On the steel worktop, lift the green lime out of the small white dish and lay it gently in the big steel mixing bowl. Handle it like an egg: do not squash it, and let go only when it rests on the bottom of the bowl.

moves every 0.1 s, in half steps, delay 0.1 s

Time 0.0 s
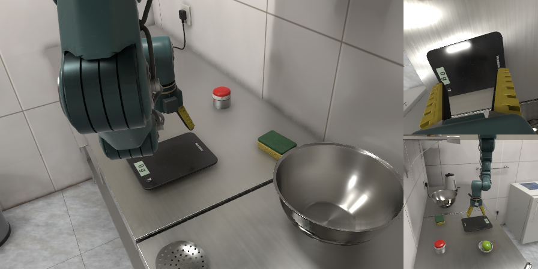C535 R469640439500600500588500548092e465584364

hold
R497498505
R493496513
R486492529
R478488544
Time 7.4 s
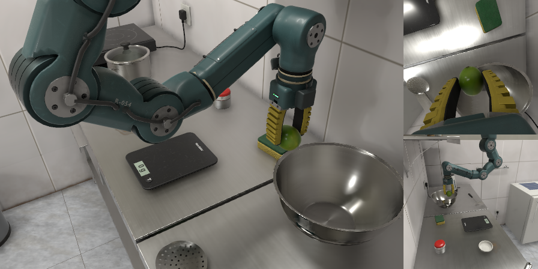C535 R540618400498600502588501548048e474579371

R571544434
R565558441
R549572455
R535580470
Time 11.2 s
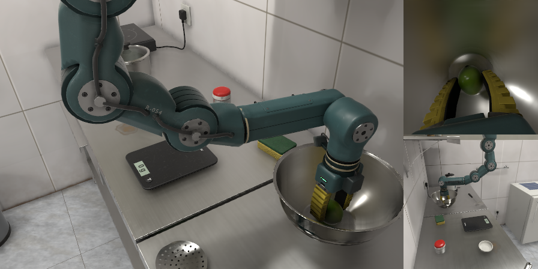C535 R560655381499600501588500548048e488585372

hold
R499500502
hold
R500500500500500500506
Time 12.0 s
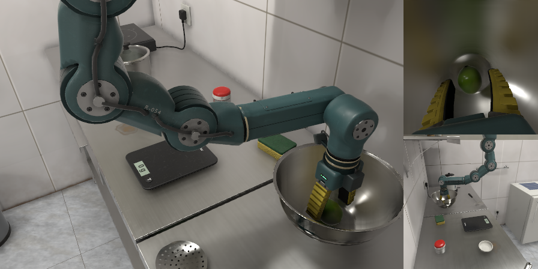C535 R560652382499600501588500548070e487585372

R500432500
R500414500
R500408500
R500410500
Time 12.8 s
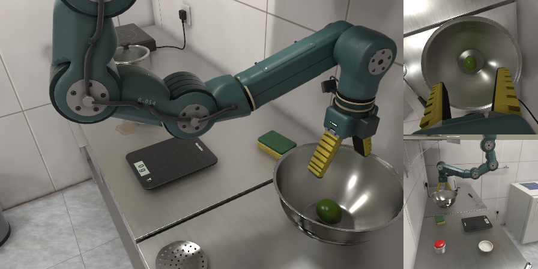C535 R560620382500600502588500548092e488578372

R500486500
hold
hold
hold
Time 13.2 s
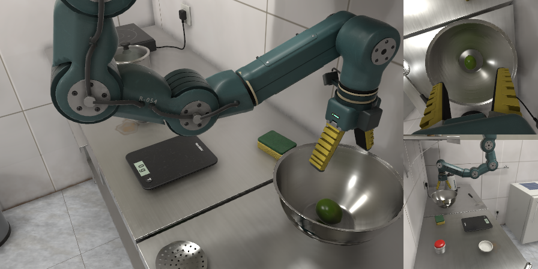C535 R560617382499600502588500548092e488577372

hold
hold
hold
hold
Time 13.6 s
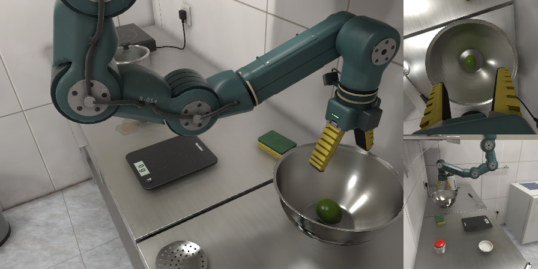C535 R560618382499600501588500548092e489577372

hold
hold
hold
hold
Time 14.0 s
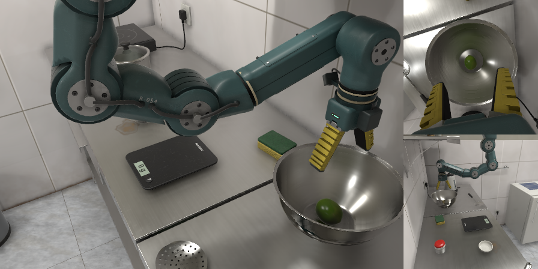C535 R560618382499600501588500548092e489577372

done
